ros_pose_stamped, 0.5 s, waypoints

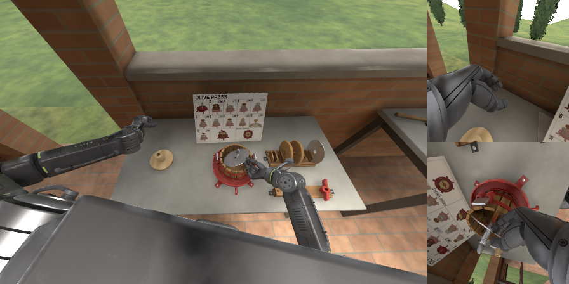R 433 -75 197, 59 81 -3, -6 0 -100, 13, tips 13 27 104, 20 53 105, 6 54 105, -8 36 49, -19 35 43. L 496 382 280, 70 -29 -66, -44 -89 -7, 26, tips 13 -20 104, 18 -59 106, 4 -58 105, -10 -59 102, -23 -60 91. Base. Camera 122 16 775, 54 11 -83, 20 -98 0
right_pose: {position: {x: 0.4327, y: -0.0754, z: 0.1966}, orientation: {x: -0.678, y: 0.238, z: -0.199, w: 0.666}}
right_gripper: {position: 0.0135}
right_thumb: {thumb_x: 0.0128, thumb_y: 0.0274, thumb_z: 0.1041}
right_index: {index_x: 0.0196, index_y: 0.0528, index_z: 0.1052}
right_middle: {middle_x: 0.0057, middle_y: 0.0543, middle_z: 0.1048}
right_ring: {ring_x: -0.0081, ring_y: 0.0358, ring_z: 0.0487}
right_little: {little_x: -0.0185, little_y: 0.0348, little_z: 0.0435}
left_pose: {position: {x: 0.4964, y: 0.3819, z: 0.2799}, orientation: {x: 0.883, y: -0.221, z: 0.410, w: 0.062}}
left_gripper: {position: 0.0261}
left_thumb: {thumb_x: 0.0129, thumb_y: -0.0199, thumb_z: 0.1043}
left_index: {index_x: 0.0178, index_y: -0.0587, index_z: 0.1056}
left_middle: {middle_x: 0.0037, middle_y: -0.0584, middle_z: 0.1050}
left_ring: {ring_x: -0.0102, ring_y: -0.0586, ring_z: 0.1018}
left_little: {little_x: -0.0227, little_y: -0.0603, little_z: 0.0915}
base: {forward: 0.0000, left: 0.0000, turn_left: 0.000}

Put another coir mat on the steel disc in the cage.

right_pose: {position: {x: 0.4285, y: -0.1583, z: 0.1938}, orientation: {x: -0.778, y: 0.162, z: -0.266, w: 0.546}}
right_gripper: {position: 0.0311}
right_thumb: {thumb_x: 0.0127, thumb_y: 0.0176, thumb_z: 0.1049}
right_index: {index_x: 0.0197, index_y: 0.0606, index_z: 0.1051}
right_middle: {middle_x: 0.0052, middle_y: 0.0611, middle_z: 0.1055}
right_ring: {ring_x: -0.0081, ring_y: 0.0339, ring_z: 0.0555}
right_little: {little_x: -0.0175, little_y: 0.0329, little_z: 0.0483}
left_pose: {position: {x: 0.4965, y: 0.3822, z: 0.2798}, orientation: {x: 0.883, y: -0.221, z: 0.410, w: 0.061}}
left_gripper: {position: 0.0271}
left_thumb: {thumb_x: 0.0128, thumb_y: -0.0200, thumb_z: 0.1043}
left_middle: {middle_x: 0.0041, middle_y: -0.0582, middle_z: 0.1053}
left_little: {little_x: -0.0226, little_y: -0.0596, little_z: 0.0912}
base: {forward: 0.0000, left: 0.0003, turn_left: 0.000}
